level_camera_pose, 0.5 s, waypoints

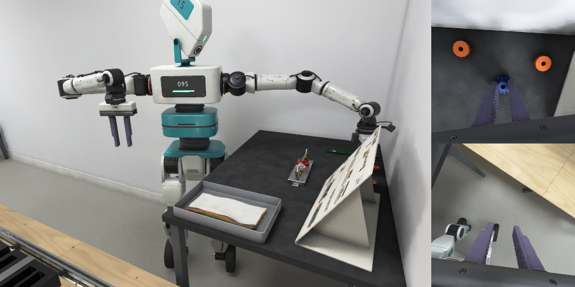R -381 356 983, -1 100 0, -100 -1 8, 40. L 596 511 1004, 0 100 0, -27 0 -96, 20. Base. Camera 538, -1 35 94, 100 3 0
R405589496499600500400499508040 L649628501500600500473500404020 B500500500

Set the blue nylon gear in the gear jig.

L644616503500600500482500402000
